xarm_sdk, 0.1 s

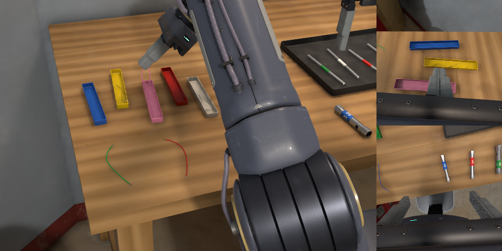R 402 -90 204, 0 0 -100, 0 -100 0, 110. L 603 288 85, 0 71 -71, 100 0 0, 0. Camera -223 387 546, 78 -18 -60, -21 -98 2
right.set_servo_cartesian([401.6, -90.0, 204.2, 180.0, 0.1, -0.1])
right.set_gripper_position(850)
left.set_servo_cartesian([603.3, 288.1, 85.2, 180.0, -45.0, 89.9])
left.set_gripper_position(0)

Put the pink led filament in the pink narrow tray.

right.set_servo_cartesian([401.6, -90.2, 204.2, 180.0, 0.1, -0.1])
left.set_servo_cartesian([589.0, 287.4, 78.8, 180.0, -45.0, 89.9])
left.set_gripper_position(24)
